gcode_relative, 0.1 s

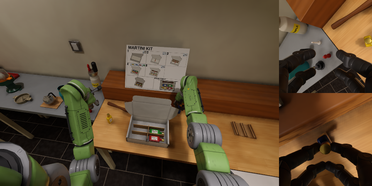R 681 -193 940, 13 -6 -99, -42 -91 0, 13, tips 18 -14 146, 18 15 146, -18 5 146, -18 -6 146. L 534 365 1088, 54 20 -82, -57 -63 -53, 33, tips 18 25 147, 18 -25 147, -18 -25 147, -18 25 146. Base. Camera 114 13 1628, 69 11 -72, 15 -99 0

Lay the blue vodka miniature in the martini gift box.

T1 G91 G1 X0.2 Y0.1 Z4.8 A0.0 B0.0 C0.0 S0.0
T2 G91 G1 X0.0 Y0.0 Z0.0 A0.0 B0.0 C0.0 S33.7
